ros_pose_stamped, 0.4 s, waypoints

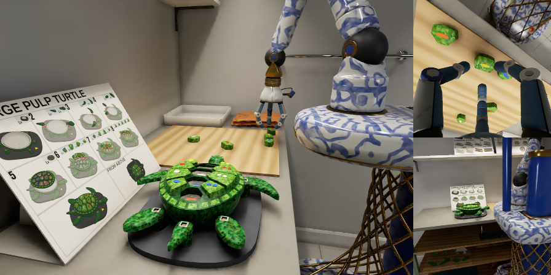R 306 -201 876, 3 0 -100, -4 100 -1, 47, tips 0 -32 146, 27 16 146, -27 16 146. Base. Camera 301 887 1149, 22 -93 -29, -97 -23 -1
pose: {position: {x: 0.3057, y: -0.2010, z: 0.8763}, orientation: {x: -0.022, y: 1.000, z: -0.002, w: 0.014}}
gripper: {position: 0.0471}
thumb: {thumb_x: 0.0000, thumb_y: -0.0319, thumb_z: 0.1462}
index: {index_x: 0.0275, index_y: 0.0157, index_z: 0.1459}
middle: {middle_x: -0.0268, middle_y: 0.0156, middle_z: 0.1462}
base: {forward: 0.0000, left: 0.0000, turn_left: 0.000}

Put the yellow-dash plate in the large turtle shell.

pose: {position: {x: 0.3044, y: -0.2007, z: 0.8611}, orientation: {x: -0.053, y: 0.998, z: -0.003, w: 0.016}}
gripper: {position: 0.0476}
thumb: {thumb_x: 0.0000, thumb_y: -0.0320, thumb_z: 0.1462}
index: {index_x: 0.0273, index_y: 0.0156, index_z: 0.1468}
middle: {middle_x: -0.0277, middle_y: 0.0164, middle_z: 0.1471}
